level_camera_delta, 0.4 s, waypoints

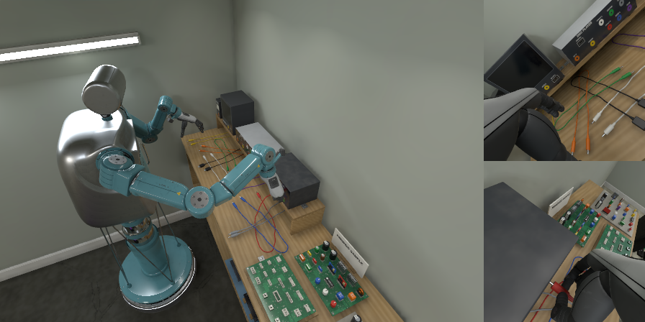R 104 768 734, -2 89 45, 37 42 -83, 0, tips 18 36 105, 19 56 108, 7 45 62. L -313 757 1218, 0 100 0, -92 0 -40, 96, tips 15 12 123, 21 -106 124, 4 -106 125. Base. Camera 1743, -2 62 78, 100 4 0

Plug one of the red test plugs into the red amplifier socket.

R482500493500500500501t502511495i502488492m500501499 L499499500
